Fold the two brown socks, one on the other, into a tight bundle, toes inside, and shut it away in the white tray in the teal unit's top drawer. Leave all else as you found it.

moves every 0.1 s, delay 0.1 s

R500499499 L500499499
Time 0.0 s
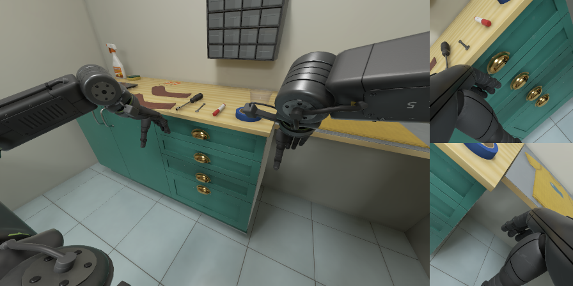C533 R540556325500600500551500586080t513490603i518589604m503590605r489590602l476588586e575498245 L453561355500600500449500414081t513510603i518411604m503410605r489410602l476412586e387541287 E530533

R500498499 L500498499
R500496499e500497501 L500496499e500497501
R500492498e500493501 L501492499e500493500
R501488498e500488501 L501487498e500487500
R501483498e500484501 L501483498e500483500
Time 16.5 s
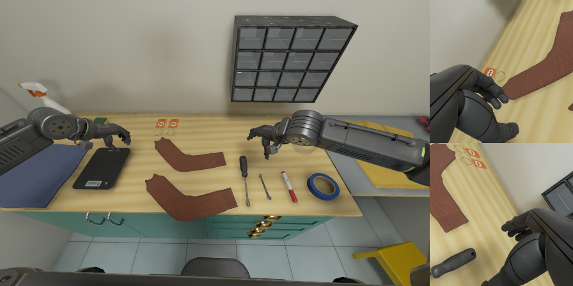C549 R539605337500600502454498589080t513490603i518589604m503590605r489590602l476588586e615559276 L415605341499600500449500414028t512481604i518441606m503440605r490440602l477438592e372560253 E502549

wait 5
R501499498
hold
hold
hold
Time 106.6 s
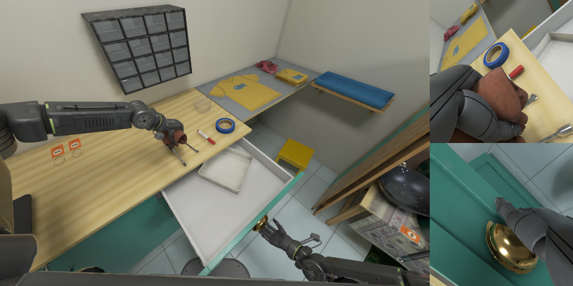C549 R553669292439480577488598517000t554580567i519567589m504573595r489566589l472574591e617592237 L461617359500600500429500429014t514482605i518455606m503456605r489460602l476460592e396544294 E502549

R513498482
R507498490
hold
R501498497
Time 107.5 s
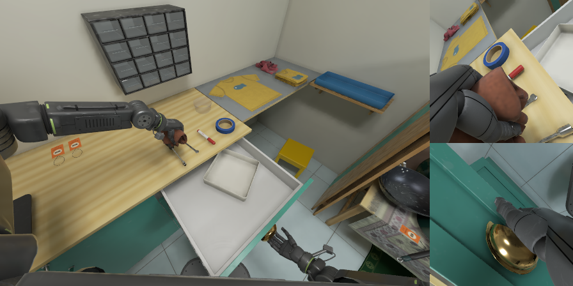C549 R559669285439479577488598517000t554580567i519567588m504573595r489566589l471573591e618589235 L462617359500600500429500429014t514482605i518455606m503456605r489460602l476460592e396544294 E502549

L547512489500499500500
L557515486
L563516484e539512526
L565516483501499500500e542515525
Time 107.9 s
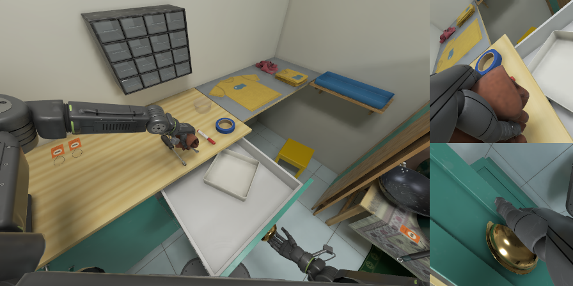C549 R559669285439479577488598517000t554580567i519567588m504573595r489566589l471573591e618589235 L475621356500600500430500429014t514482605i518455606m503456605r489460602l476460592e404545300 E502549

L564517484501498500500e545519524
L564517484e548521521
L564518484
L561520485500499499500
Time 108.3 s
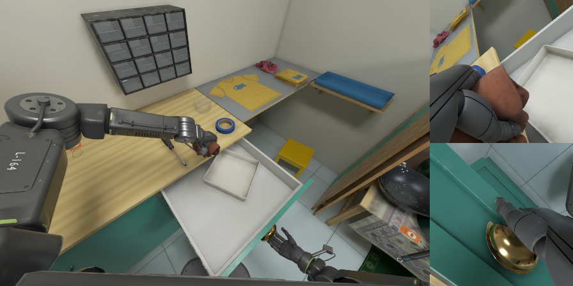C549 R559669285439479577488598517000t554580567i519567588m504573595r489566589l471573591e618589235 L497627351499600500431499428014t514482605i518455606m503456605r489460602l476460592e418550308 E502549

L555525488
L541536495
L528547501e538536501
L517557506e533540496
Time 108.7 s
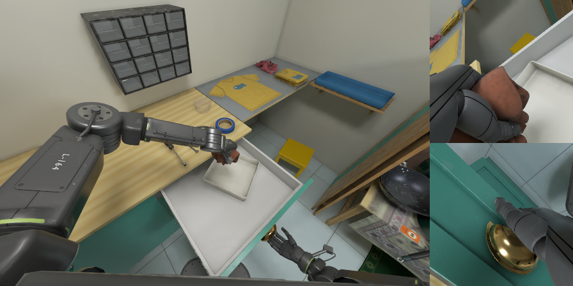C549 R559669285439479577488598517000t554580567i519567588m504573595r489566589l471573591e618589235 L517635347500600499432499427014t514482605i518455606m503456605r489460602l476460592e434559312 E502549

L510561509e531541493
L505560509e528541490
L502554507e526538489
L500546504e522532488
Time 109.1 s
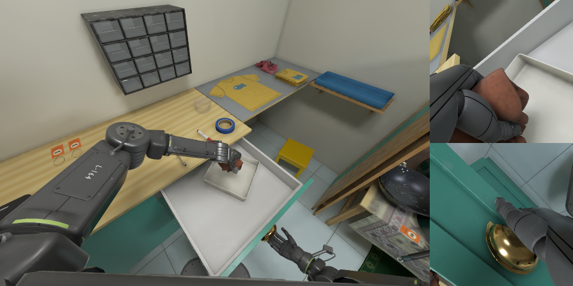C549 R559669285439479577488598517000t554580567i519567588m504573595r489566589l471573591e618589235 L522655350500600499432499427014t514482605i518455606m503456605r489460602l476460592e445573310 E502549

L499540502e519528488
L498535500e517525488
L498531499e517522488
L498524499e513518489
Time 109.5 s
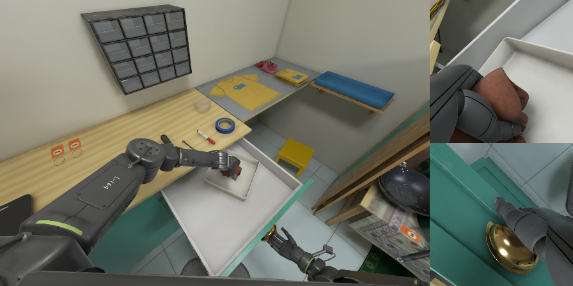C549 R559669285439479577488598517000t554580567i519567588m504573595r489566589l471573591e618589235 L523670351500600499432500427014t514482605i518455606m503456605r489460602l476460592e452583306 E502549

L498517499
hold
L498503499
L498500499501499500500
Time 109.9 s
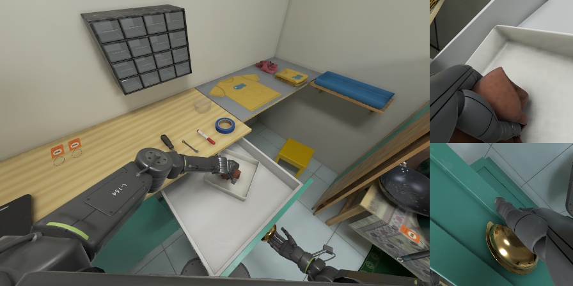C549 R559669285439479577488598517000t554580567i519567588m504573595r489566589l471573591e618589235 L523678351500600499432500427014t514482605i518455606m503456605r489460602l476460592e456588303 E502549

hold
hold
hold
Lt498494499m500501500l501500500
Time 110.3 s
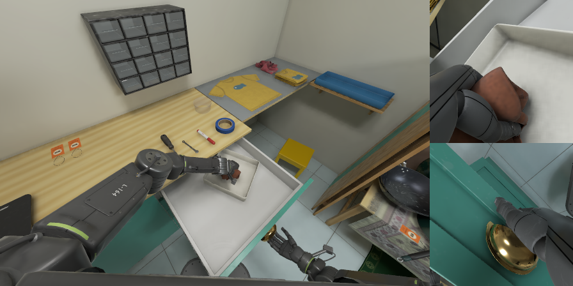C549 R559669285439479577488598517000t554580567i519567588m504573595r489566589l471573591e618589235 L523678351500600500432500427014t514482605i518455606m503456605r489460602l476460592e456589303 E502549

Lt498502501i500492502m500490503r499490503l497491502
Lt498517500i501472502m500473503r498468504l496472501
Lt499525499i500462499m501459500r499459501l499461496
L499498498t499525497i499469497r500464497l504467493
Li499481496m501482497r503480496l504480493
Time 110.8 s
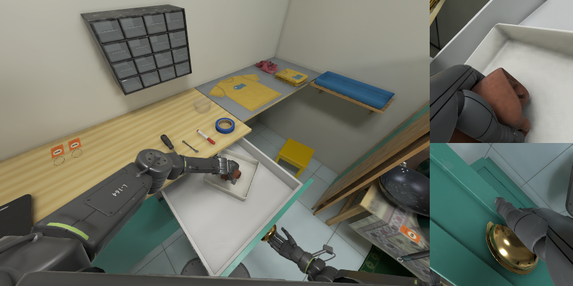C549 R559669285439479577488598517000t554580567i519567588m504573595r489566589l471573591e618589235 L523678351500600500432500427054t513496606i518430608m503431609r487432607l472434594e455589303 E502549

Lt500506499m500492498r502491497l503492496
Li500497499
Lt500499500m500498499l501498499
Ll501500500
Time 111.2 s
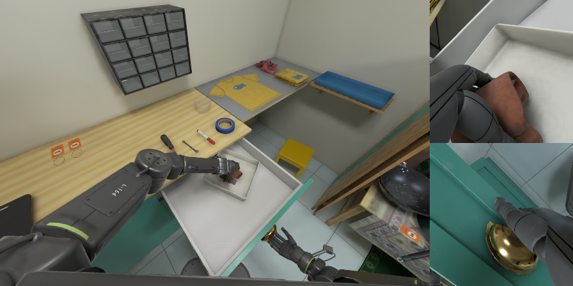C549 R559669285439479577488598517000t554580567i519567588m504573595r489566589l471573591e618589235 L523678351500600500432500427081t513510603i518411604m503411606r489411602l476414587e455589303 E502549

L499498499l500499500
hold
Rl502489501 L499497499
hold
L499497498
Rl501490502
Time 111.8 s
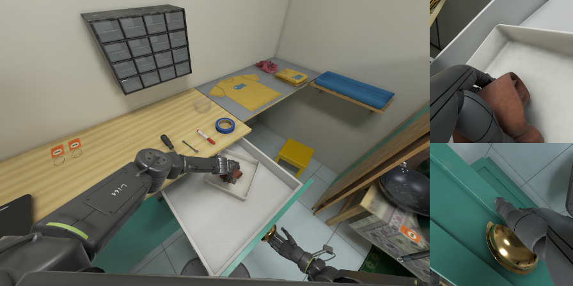C549 R559669285439479577488598517000t554580567i519567588m504573595r489566589l472573591e618589235 L523677352500600500432500427081t513510603i518411604m504411605r489411602l477413586e455588303 E502549

Rl500490502 L499497498
hold
hold
L499498498
L499497498
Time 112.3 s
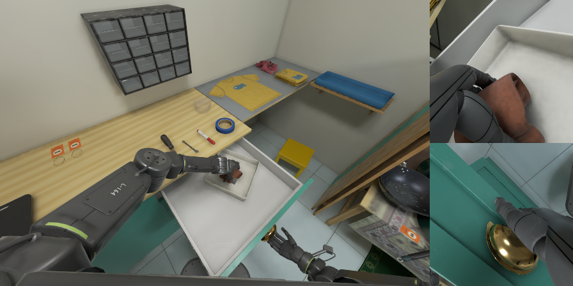C549 R559669285439479577488598517000t554580567i519567588m504573595r489566589l471573591e618589235 L523677352500600500432500427081t513510603i518411604m504411605r489411602l477413586e455588303 E502549

Rl502489502 L499494498
L499490499
L499483499
L499475498
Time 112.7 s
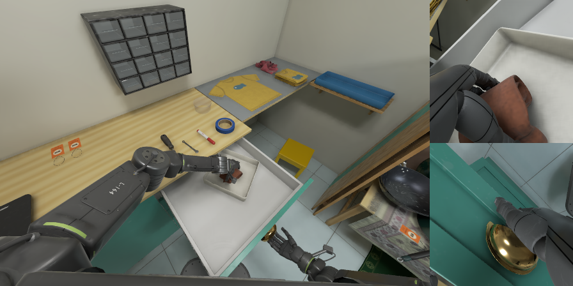C549 R559669285439479577488598517000t554580567i519567588m504573595r489566589l472573591e618589235 L523675351500600500432500427081t513510603i518411604m504411605r489411602l477413586e454587304 E502549

L498467498
L499459498
L498454498e484469513
L498450498
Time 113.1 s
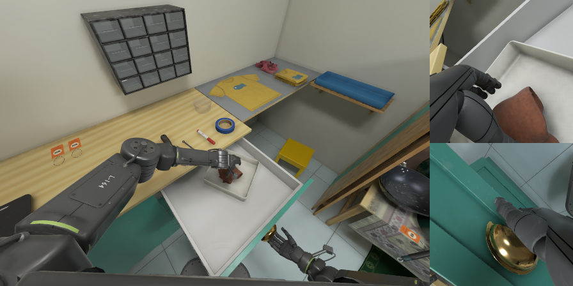C549 R559669285439479577488598517000t554580567i519567588m504573595r489566589l472573591e618589235 L523664351500600501432500426081t513510603i518411604m504411605r489411602l477413586e449582307 E502549

Rl501489501 L493450497
L485452496
L472456494
R499497498 L460460492e455468500
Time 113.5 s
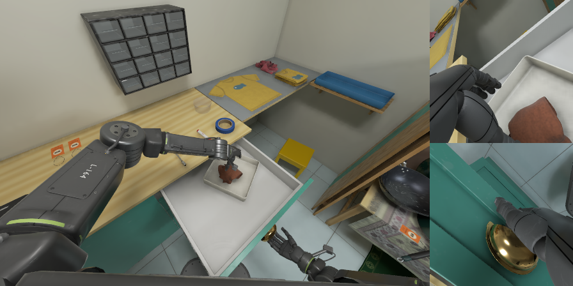C549 R559669285439479577488598517000t554580567i519567588m504573595r489566589l472573591e618589235 L520647351500600501432501426081t513510603i518411604m504411605r489411602l477413586e441570311 E502549

L450463490e450468496
L446465489e447467491
L444466488
L444466488
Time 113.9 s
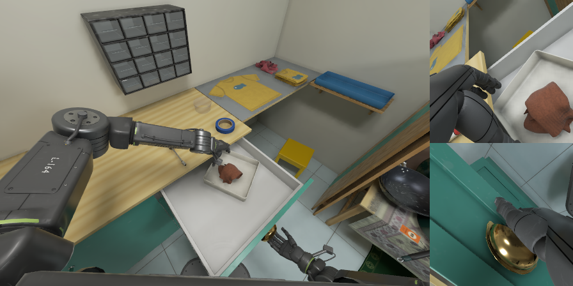C549 R559669285439479577488598517000t554580567i519567588m504573595r489566589l472573591e618589235 L504635348500600501432501427081t513510603i518412604m504411605r489411602l477413586e425560310 E502549

L445467488
L448469489
L458475491
L470482493
